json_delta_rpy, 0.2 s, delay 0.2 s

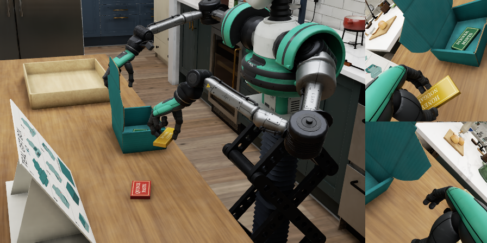R 470 -399 975, 2 0 -100, 98 18 2, 69, tips 15 5 124, 24 89 125, 6 89 125, -10 40 66, -22 39 60. L 434 95 974, 0 0 -100, -77 64 0, 34, tips 16 -22 124, 24 -71 125, 7 -70 125, -10 -43 56, -22 -42 51. Base. Camera 821 1313 1552, -31 -87 -39, -94 33 2

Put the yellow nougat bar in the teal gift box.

{"left": {"position": {"x": -5.0, "y": -41.8, "z": 3.1}, "rotation": {"roll": 0.0, "pitch": 0.1, "yaw": 3.9}, "grip": 0.20}}
